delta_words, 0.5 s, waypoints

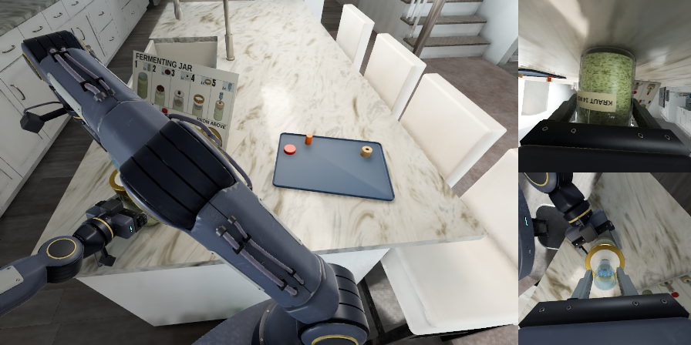R -311 390 388, 0 100 0, -73 0 68, 44. L -312 537 387, 30 34 89, -95 0 32, 94. Base. Head -34 48. Camera 618, 0 75 67, 100 0 0

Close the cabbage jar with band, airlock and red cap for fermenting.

R right 4 up 24 away 3 ccw 1 open 5 L left 1 tipaway 0 close 9 B500500500 E501500
